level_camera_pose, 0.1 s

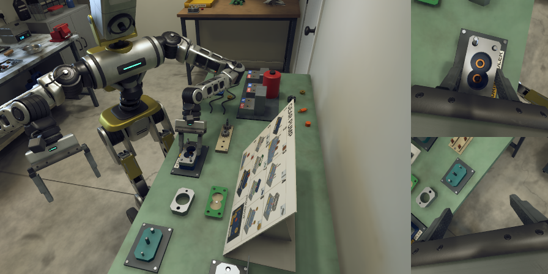R -371 494 419, 29 88 -37, -79 0 -61, 110. L -100 660 702, -11 87 -48, -97 0 23, 58. Base. Camera 1558, -4 65 76, 100 6 0
R407623355529588463421500439110 L475665425489587452403500523058 B500500500

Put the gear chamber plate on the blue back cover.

L475666425489587452403501523049
